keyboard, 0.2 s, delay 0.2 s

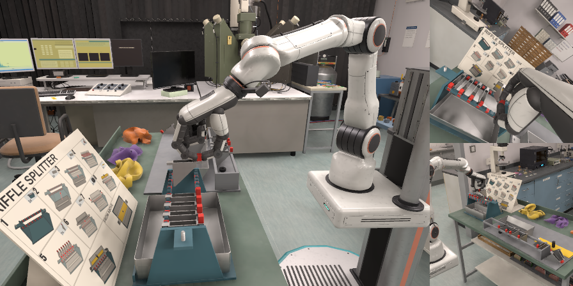R -41 287 648, -6 100 0, -99 -6 -9, 0, tips 24 51 154, 26 78 157, 10 64 89, -14 61 80, -31 59 72. Base. Camera 509, 0 35 94, 100 -1 0

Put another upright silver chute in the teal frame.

> a1 f13 s1
